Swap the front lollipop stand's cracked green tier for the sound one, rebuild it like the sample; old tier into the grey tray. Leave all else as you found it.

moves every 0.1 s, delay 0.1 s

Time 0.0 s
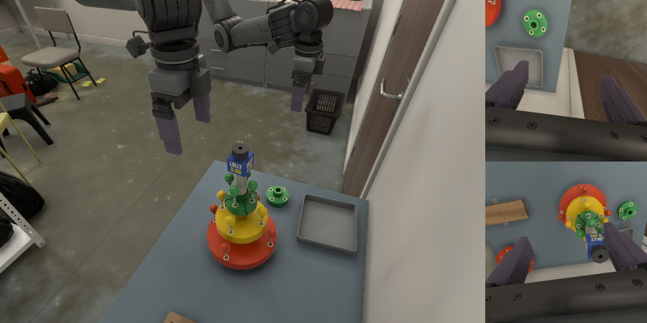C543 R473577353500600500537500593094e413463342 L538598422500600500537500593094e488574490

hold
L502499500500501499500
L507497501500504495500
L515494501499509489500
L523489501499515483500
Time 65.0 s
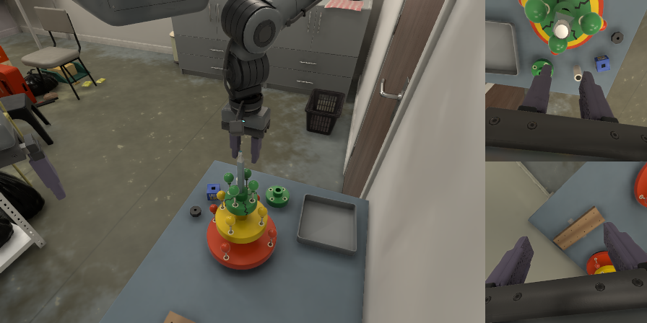C543 R421577310500600500579500561094e364463331 L500608371500600500409500542038e553510411

L502498486500503500500
hold
L500500499
hold
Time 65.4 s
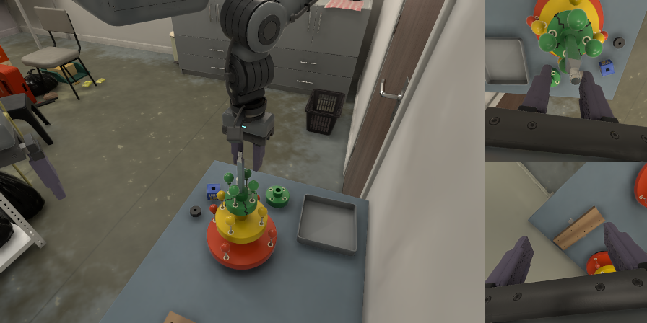C543 R421577310500600500579500561094e364463331 L500607366500600500411500546038e551509410

hold
L500511500
L500520500
L500520500
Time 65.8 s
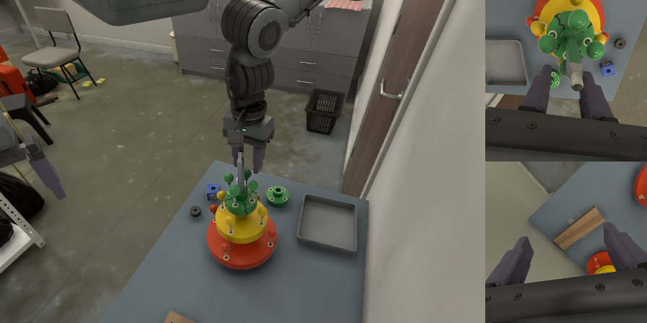C543 R421577310500600500579500561094e364463331 L500611366500600500411500545038e551512409

L500515500
L500507500
L500502500
hold
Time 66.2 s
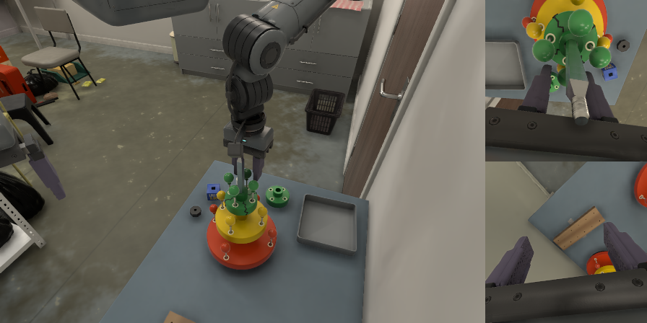C543 R421577310500600500579500561094e364463331 L500615365500600500411500546038e550515409

hold
L500500500500500500479
hold
hold
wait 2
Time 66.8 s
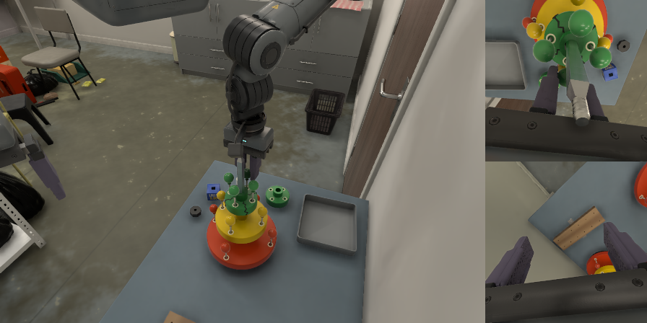C543 R421577310500600500579500561094e364463331 L500615365500600500411500546022e550515409

hold
L500498500500500500494
L500487500
L500476501
L502473503500499500500e505480503
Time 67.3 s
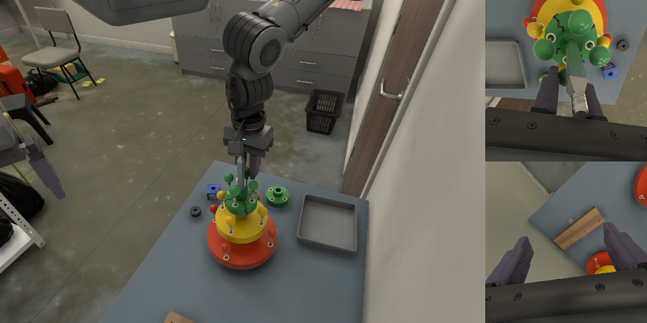C543 R421577310500600500579500561094e364463331 L500613366500600500411500546022e551513409

L504478508501497500500e506477504
L508492515501494500500e508484508
L511509521500491500500e513499513
L514522529500487500500e517513518
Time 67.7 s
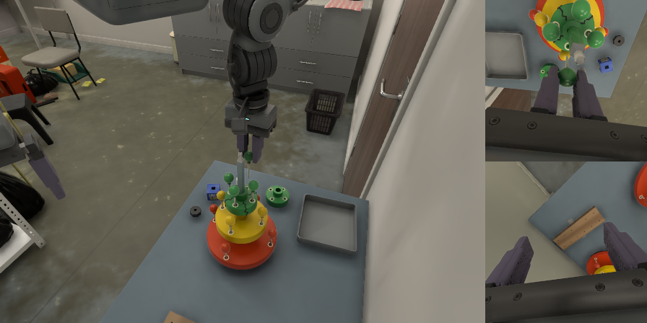C543 R421577309500600500579500561094e364463331 L502604369500600500409500541022e553505412

L517530533500485500500e520520523
L517536532500484500500e519531526
L516540531500483500500e516533526
L514542529500483500500e512527523
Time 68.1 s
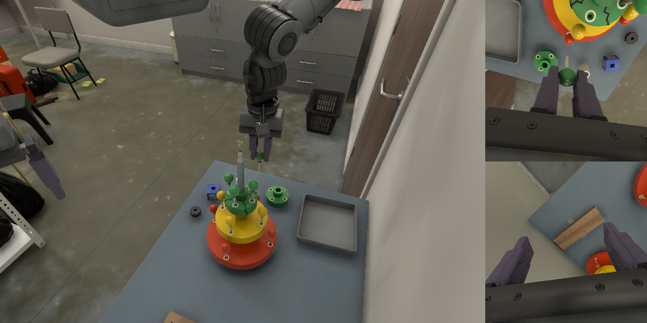C543 R421577310500600500579500561094e364463331 L509617383500600500402500520022e561514421

L514544527500484500500e509527522
L514544526500484500500
L514543526500483500500
L512539523499485499500
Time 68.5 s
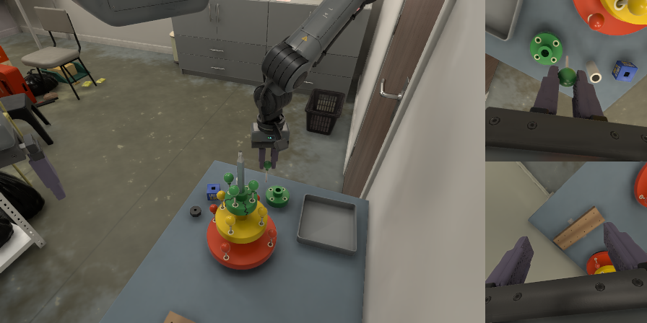C543 R421577310500600500579500561094e364463331 L516639396500600501400500491022e566530434

L511534520499487499500
L508525515500490500500
L505516510500494501500
L503508504
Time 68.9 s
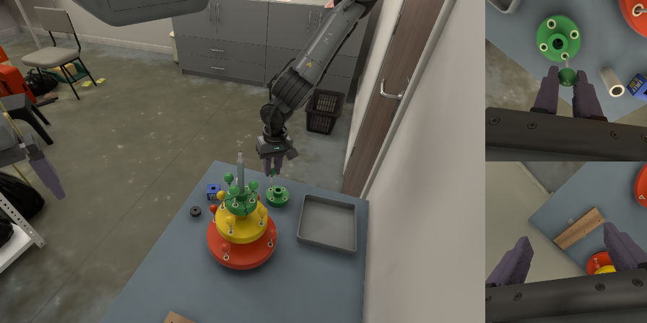C543 R421577310500600500579500561094e364463331 L520652404500600500404500474022e567537441

hold
hold
hold
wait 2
L499502500
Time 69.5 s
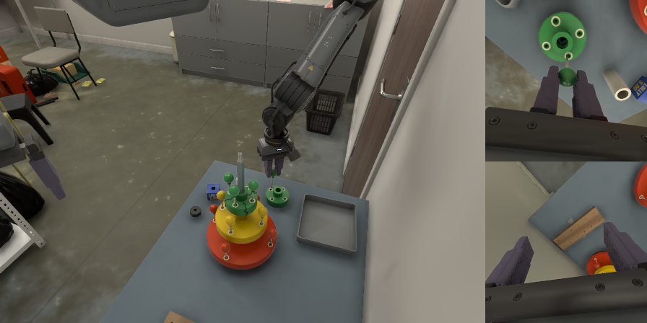C543 R421577310500600500579500561094e364463331 L521653405500600500404500473022e567537441

L498505500500499500500
L498506500
L499505499
L499505500
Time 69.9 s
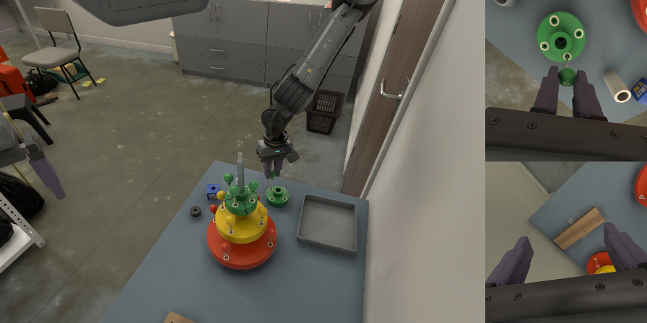C543 R421577310500600500579500561094e364463331 L520655405500600500404500472022e566538441

L499506501
L500506501
L501505500
L500505499
